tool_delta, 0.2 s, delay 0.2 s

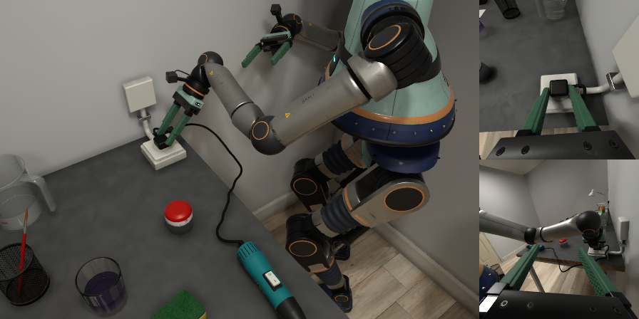R 54 508 946, -45 7 -89, -83 33 45, 80. L -202 660 813, -55 74 -39, -58 -1 81, 39. Camera 721, 0 68 74, 100 0 0

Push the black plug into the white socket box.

R500502501500500500500 L494501506500497500490
